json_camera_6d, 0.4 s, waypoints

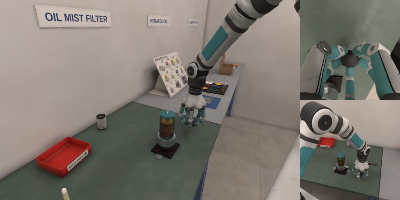R 198 106 817, -1 92 40, 25 39 -89, 29, tips 0 -21 145, 20 -6 145, 13 18 145, -14 19 145, -22 -7 145. Base. Camera 483, 1 -91 -40
{"arm": {"position": [0.198, 0.106, 0.817], "rotation": [0.969, -0.091, 0.231, 0.248, 0.387, -0.888], "gripper": 0.029, "thumb": [0.000, -0.021, 0.145], "index": [0.020, -0.006, 0.145], "middle": [0.013, 0.018, 0.145], "ring": [-0.014, 0.019, 0.145], "little": [-0.022, -0.007, 0.145]}, "base": [0.000, 0.000, 0.000]}

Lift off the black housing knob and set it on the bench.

{"arm": {"position": [0.200, 0.140, 0.834], "rotation": [0.970, -0.094, 0.224, 0.242, 0.394, -0.887], "gripper": 0.014, "thumb": [0.000, 0.005, 0.128], "index": [-0.014, 0.005, 0.118], "middle": [-0.010, -0.012, 0.117], "ring": [0.007, -0.014, 0.116], "little": [0.014, 0.007, 0.116]}, "base": [0.000, 0.000, 0.000]}
